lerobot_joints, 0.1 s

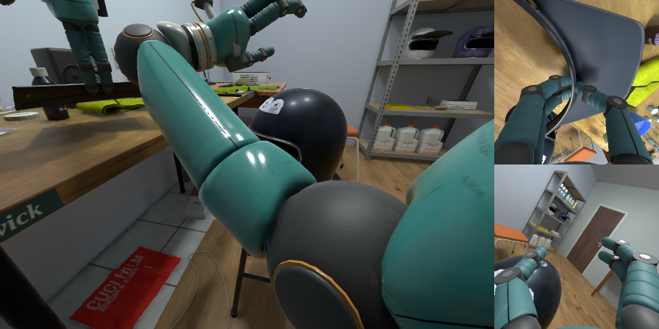R joints 69 -17 -11 81 67 91 -67, 575 -127 174, 43 -87 23, -78 -23 59, 81, tips 0 -55 146, 12 45 147, -12 41 147. L joints 142 68 -106 101 -84 74 93, 585 207 87, 22 11 -97, 81 54 24, 0, tips 0 4 142, 12 -11 146, -12 -11 146. Torso joints 305. Camera 177 -12 107, 89 -12 -44, -13 -99 0
{"right_j1.pos": 69.5, "right_j2.pos": -16.8, "right_j3.pos": -11.1, "right_j4.pos": 81.4, "right_j5.pos": 66.6, "right_j6.pos": 90.8, "right_j7.pos": -66.7, "right_grip.pos": 64, "right_thumb_x.pos": 0.0, "right_thumb_y.pos": -55.1, "right_thumb_z.pos": 145.8, "right_index_x.pos": 11.5, "right_index_y.pos": 45.1, "right_index_z.pos": 146.7, "right_middle_x.pos": -11.5, "right_middle_y.pos": 41.4, "right_middle_z.pos": 146.5, "left_j1.pos": 141.5, "left_j2.pos": 68.4, "left_j3.pos": -106.3, "left_j4.pos": 101.3, "left_j5.pos": -84.3, "left_j6.pos": 73.9, "left_j7.pos": 93.4, "left_grip.pos": 0, "left_thumb_x.pos": 0.0, "left_thumb_y.pos": 4.1, "left_thumb_z.pos": 142.5, "left_index_x.pos": 11.5, "left_index_y.pos": -10.7, "left_index_z.pos": 145.6, "left_middle_x.pos": -11.5, "left_middle_y.pos": -10.6, "left_middle_z.pos": 145.6, "t1.pos": 305.3}

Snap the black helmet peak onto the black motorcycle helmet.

{"right_j1.pos": 61.5, "right_j2.pos": -11.0, "right_j3.pos": -26.9, "right_j4.pos": 86.0, "right_j5.pos": 70.6, "right_j6.pos": 88.1, "right_j7.pos": -75.0, "right_grip.pos": 49, "right_thumb_x.pos": 0.0, "right_thumb_y.pos": -45.7, "right_thumb_z.pos": 145.8, "right_index_x.pos": 11.5, "right_index_y.pos": 33.0, "right_index_z.pos": 146.7, "right_middle_x.pos": -11.5, "right_middle_y.pos": 29.4, "right_middle_z.pos": 146.5, "left_j1.pos": 141.7, "left_j2.pos": 63.4, "left_j3.pos": -106.5, "left_j4.pos": 96.3, "left_j5.pos": -82.0, "left_j6.pos": 76.0, "left_j7.pos": 105.8, "left_grip.pos": 0, "left_thumb_x.pos": 0.0, "left_thumb_y.pos": -19.0, "left_thumb_z.pos": 127.4, "left_index_x.pos": 11.5, "left_index_y.pos": 11.9, "left_index_z.pos": 133.7, "left_middle_x.pos": -11.5, "left_middle_y.pos": 12.1, "left_middle_z.pos": 133.7, "t1.pos": 304.5}
